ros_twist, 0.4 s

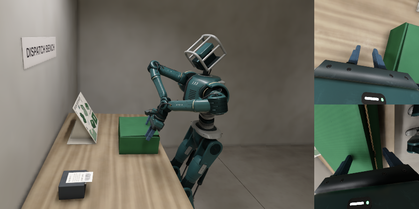R 353 -51 133, 37 -1 -93, -93 2 -37, 90. L 454 276 205, 42 -1 -91, -2 -100 0, 36. Base. Camera 687 1341 733, -23 -93 -29, -97 21 10

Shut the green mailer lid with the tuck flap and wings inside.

right_twist: {linear: {x: -0.002, y: 0.001, z: -0.041}, angular: {x: 0.01, y: -0.07, z: 0.01}}
right_gripper: {position: 0.090}
left_twist: {linear: {x: 0.000, y: 0.000, z: 0.001}, angular: {x: 0.00, y: 0.00, z: 0.00}}
left_gripper: {position: 0.036}
cmd_vel: {linear: {x: 0.000, y: 0.000}, angular: {z: 0.000}}
